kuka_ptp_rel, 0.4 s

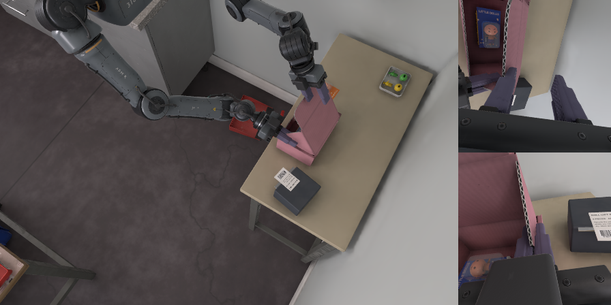R joints 36 4 -86 51 51 -26 51, 654 -13 890, 99 6 -16, 6 -100 2, 6. L joints 36 0 -18 86 -39 -90 -32, 653 80 1058, 53 1 -85, 85 2 53, 50. Torso joints 515. Base. Camera 788 -528 2040, -24 28 -93, 82 58 -4

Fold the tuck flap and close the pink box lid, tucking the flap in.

R: PTP_REL {A1 0.05, A2 -0.01, A3 0.03, A4 -0.07, A5 -0.05, A6 0.03, A7 0.03}
R: GRIP(0.4)
L: PTP_REL {A1 -3.62, A2 3.75, A3 -4.42, A4 1.84, A5 1.46, A6 3.77, A7 2.97}
L: GRIP(50.3)
